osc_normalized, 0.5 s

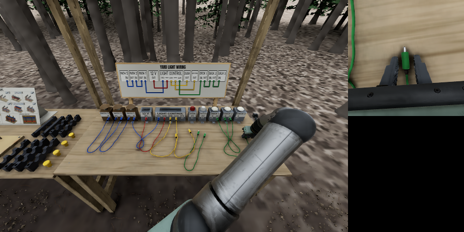R 224 -631 16, 30 -22 -93, -59 -81 0, 26. Head -33 39. Camera 5 104 665, 65 -42 -63, -54 -84 0

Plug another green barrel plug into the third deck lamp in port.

[0.001, -0.005, 0.046, 0.000, 0.000, 0.000, 0.99, 0.000, 0.000]
